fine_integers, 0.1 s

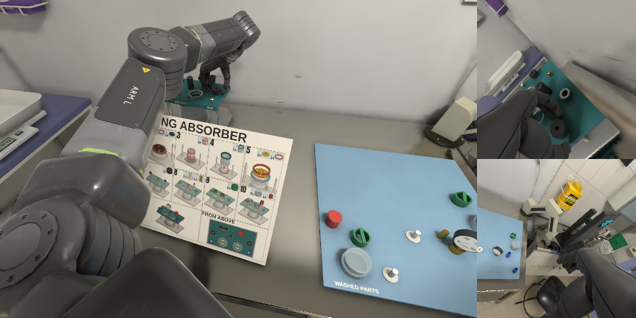R 366 -387 483, 0 0 -100, 100 0 0, 96, tips 15 -12 123, 21 106 124, 4 106 125, -13 107 122, -28 104 102. L 546 585 169, 0 0 -100, 28 -96 0, 45, tips 15 -17 124, 24 -77 125, 6 -77 126, -10 -40 66, -21 -40 60. Base. Head 41 45. Camera 54 54 550, 53 47 -71, 66 -75 0
36558,-38650,48312,-22208,-22208,-3,9600,1496,-1207,12305,2110,10566,12424,396,10633,12532,-1254,10669,12162,-2815,10436,10222,54603,58528,16886,31081,4447,-11,4453,1523,-1710,12420,2370,-7657,12508,620,-7669,12552,-988,-4044,6573,-2119,-3950,5962,0,0,0,7196,7868

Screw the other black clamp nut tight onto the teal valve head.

36558,-38651,48312,-22211,-22212,-15,9600,1492,-1200,12307,2113,10562,12425,393,10631,12533,-1256,10666,12164,-2816,10434,10224,54601,58531,16881,31085,4451,-19,3429,1523,-2310,12420,2370,-7257,12508,620,-7169,12552,-1003,-4055,6614,-2073,-3966,5991,14,12,6,7193,7867
